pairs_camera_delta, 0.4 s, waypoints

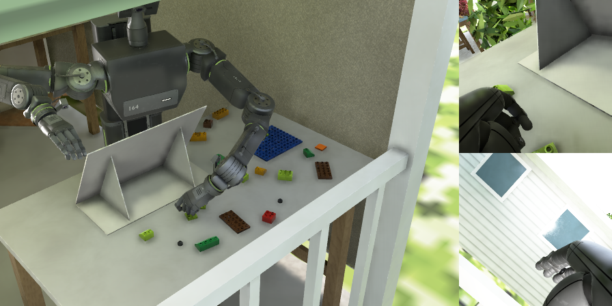R -390 5 1377, 35 92 17, 60 -8 -80, 81, tips 13 -10 103, 18 89 104, 3 90 105, -11 90 102, -24 88 86. L -117 166 1658, -16 59 79, 90 -24 36, 25, tips 13 -13 91, 13 -66 92, 5 -37 62, -8 -34 55, -17 -32 50. Base. Camera 1077, 0 -84 -55

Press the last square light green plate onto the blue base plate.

R: position x=+0 y=+0 z=+0 rotation rx=+0.0 ry=-0.1 rz=+0.0 thumb thumb_x=+0 thumb_y=+0 thumb_z=+0 index index_x=+0 index_y=+0 index_z=+0 middle middle_x=+0 middle_y=+0 middle_z=+0 ring ring_x=+0 ring_y=+0 ring_z=+0 little little_x=+0 little_y=+0 little_z=+0 | L: position x=+0 y=+12 z=+9 rotation rx=+0.0 ry=+0.4 rz=+0.3 grip=+1 thumb thumb_x=+0 thumb_y=+0 thumb_z=+0 index index_x=+0 index_y=+0 index_z=+0 middle middle_x=+0 middle_y=+1 middle_z=-1 little little_x=+0 little_y=+0 little_z=+0 | base forward=+0 left=+0 turn_left=+0.0
